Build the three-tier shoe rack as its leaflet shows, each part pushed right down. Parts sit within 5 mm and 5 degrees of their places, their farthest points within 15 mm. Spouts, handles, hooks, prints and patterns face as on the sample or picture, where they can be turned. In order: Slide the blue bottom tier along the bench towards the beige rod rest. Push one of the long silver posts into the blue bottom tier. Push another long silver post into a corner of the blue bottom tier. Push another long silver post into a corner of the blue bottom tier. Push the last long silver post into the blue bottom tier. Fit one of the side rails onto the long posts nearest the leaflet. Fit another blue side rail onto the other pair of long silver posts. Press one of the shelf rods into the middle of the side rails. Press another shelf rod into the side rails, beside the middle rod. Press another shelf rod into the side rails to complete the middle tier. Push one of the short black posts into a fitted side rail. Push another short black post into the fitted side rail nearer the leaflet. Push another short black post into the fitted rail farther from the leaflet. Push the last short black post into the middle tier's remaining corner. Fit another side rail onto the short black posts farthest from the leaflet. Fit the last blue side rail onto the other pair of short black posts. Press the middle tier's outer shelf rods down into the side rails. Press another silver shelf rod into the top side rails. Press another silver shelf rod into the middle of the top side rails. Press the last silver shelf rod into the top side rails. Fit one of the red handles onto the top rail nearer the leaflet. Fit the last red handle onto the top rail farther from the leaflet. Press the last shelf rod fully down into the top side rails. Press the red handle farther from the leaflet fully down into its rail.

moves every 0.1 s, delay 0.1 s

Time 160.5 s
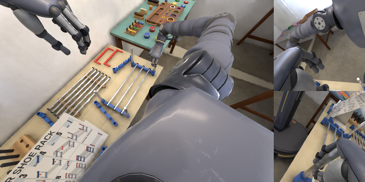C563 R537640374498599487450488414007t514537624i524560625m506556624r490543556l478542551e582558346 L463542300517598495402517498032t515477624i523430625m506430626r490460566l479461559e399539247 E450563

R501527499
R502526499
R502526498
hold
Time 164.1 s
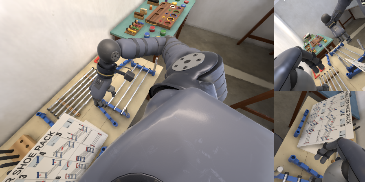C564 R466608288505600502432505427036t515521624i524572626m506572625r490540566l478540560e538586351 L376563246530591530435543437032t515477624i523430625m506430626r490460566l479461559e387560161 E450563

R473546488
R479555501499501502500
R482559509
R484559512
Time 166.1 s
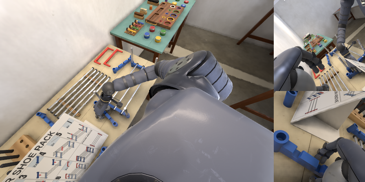C564 R450666290500600500430501428036t515521624i524572626m506572625r490540566l478540560e539606336 L376563246530591530435543437032t515477624i523430625m506430626r490460566l479461559e386560161 E450563

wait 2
Rt500505500i500494500m500496500
hold
Ri500494500m501496500
Rt500504500i500494499m501496500
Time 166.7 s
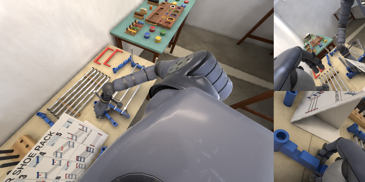C564 R450666291500600501430500428029t515525624i524568626m506569625r490540566l478540560e539606336 L376563246530591530435543437032t515477624i523430625m506430626r490460566l479461559e386560161 E450563

Ri500494500m500496500
Rt500504500i500495500m500496500
Rt500504500i500495500m500496500
Rt500504500i500494500m500496500
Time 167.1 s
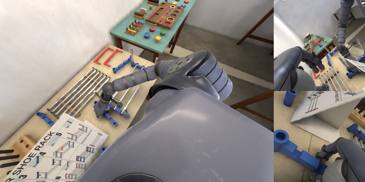C564 R450666291500600501430500428019t515529624i524561626m506564625r490540566l478540560e539606336 L376563246530591530435543437032t515477624i523430625m506430626r490460566l479461559e386560161 E450563

Rt500499500i499499500m500496500
Rm500496500
Rm500496500
Rt500503499i500497499m499500500
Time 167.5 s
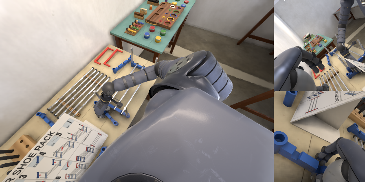C564 R450666291500600501430500428017t515528625i523560626m507559625r490540566l478540560e539606336 L376563246530591530435543437032t515477624i523430625m506430626r490460566l479461559e386560161 E450563

Rt501514497i499493498m499497498r500500499l500500499
Rt502524493i498488496m499492496r500500497l500500497
Rt503529489i497486494m500488494l501500497
Ri498485494r500500497
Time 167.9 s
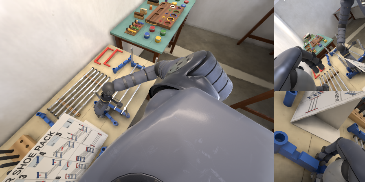C564 R450666291500600501430500428013t515531624i523558625m506559625r490540564l479540557e539606336 L376563246530591530435543437032t515477624i523430625m506430626r490460566l479461559e386560161 E450563

Ri498484494m499487494r500500497l501501498
Rl501500498
Rr500500497l500500498
Rr500500497l500500498
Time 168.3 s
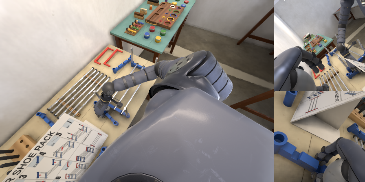C564 R450666291500600501430500428012t515531624i524558626m505559625r490540561l479540555e539606336 L376563246530591530435543437032t515477624i523430625m506430626r490460566l479461559e386560161 E450563

hold
R500494500t503528489r500501498l500501498 L506504501501499499500
R500481500 L516511502504496498500
R501470498 L527520503507493496500
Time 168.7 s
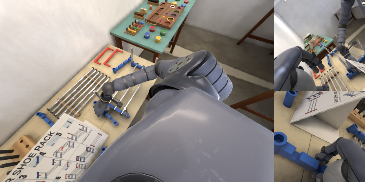C564 R450664290500600500430500428012t515531624i524558626m505559625r490540558l479541553e539606336 L378564246531590531437544436032t515477624i523430625m506430626r490460566l479461559e387560160 E450563

R502463494r499501499l500501499 L537526503510491494500
R502457489 L543530504512490494500
R503451486 L546533505512489493500
R503457487r500501499l500500499 L538528505510490494500
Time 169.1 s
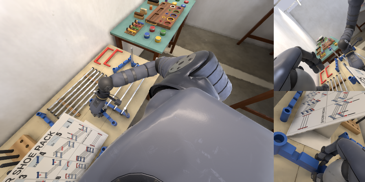C564 R451647287500600501430500428012t515531624i524558626m505559625r490541557l478542552e538603339 L394576248532581548449558436032t515477624i523430625m506430626r490460566l479461559e396560144 E450563

R502473492 L522517503506493496500
R501486496 L511509502503497498500
R500490498 L508507501502498499500
R500490497 L508506501502498499500e504500497
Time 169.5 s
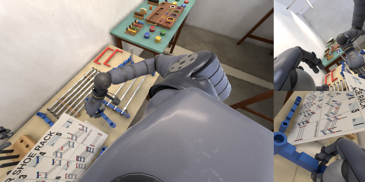C564 R452635284500600501430500428012t515531624i524558626m505559625r490542556l478542551e534601341 L404583250532575558459566437032t515477624i523430625m506430626r490460566l479461559e403553135 E450563

R501490496e497502500 L510506501503498499500e504508497
R502490496e497497502 L509506501503498498500e505513496
R501489497 L509507501503498498500e506512496
R501490497i496484493r500501500 L508507501502498499500e505509497
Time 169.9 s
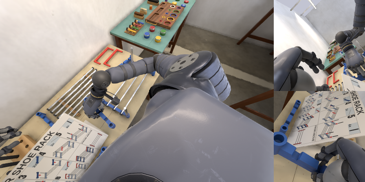C564 R452631282500600501430500428012t515531624i524558626m505559625r490542556l478542551e532600342 L408585251532572562462569439032t515477624i523430625m506430626r490460566l479461559e405556134 E450563

R500490497 L509506501502498499500e505507497
R501490497 L509506501502498499500e505506496
R502480495 L516512502504496497500e512522494
R504465493 L529521503508493495500e529549490
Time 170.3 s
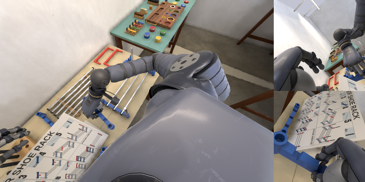C564 R452625281500600501430500428012t515531624i523558626m505558625r490543556l478542551e530599343 L413589251531569566466573440032t515477624i523430625m506430626r490460566l479461559e408562132 E450563

R509457497500498500500 L538528504510491494500e548569489
R518464516500491500500 L541529504510490494500e563573494
R525477534500485500500 L540527505510490495500e569564500
R525490542499484500500 L533522506508492496500e558543502
